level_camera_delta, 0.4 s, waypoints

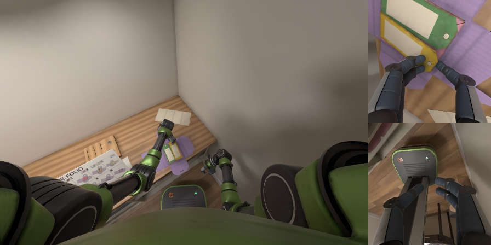R 176 993 177, -4 97 -25, 100 6 7, 22, tips 0 -20 146, 12 19 147, -12 19 147. L -102 924 401, 25 94 -23, -70 34 62, 20, tips 0 21 147, 12 -17 147, -12 -16 147. Base. Camera 1776, 0 85 53, 100 0 0

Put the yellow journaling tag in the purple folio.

R500500500500500500501t500500500i500500500m500500500 L490476510503500503503t500500499i500497500m500497500
